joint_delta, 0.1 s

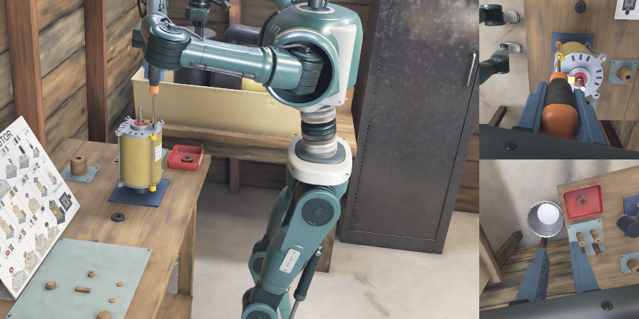R joints 117 71 -102 118 104 -98 47, 374 -311 384, 0 -1 -100, 0 100 -1, 25. L joints 100 23 -84 98 100 -98 -25, 431 49 388, 1 -1 -100, 98 -19 1, 29. Torso joints 482. Base. Camera 61 1607 921, 7 -90 -43, -99 -11 7

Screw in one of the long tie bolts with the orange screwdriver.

R498502499502497503500500 L516500481501510512804472 T502 B500500500
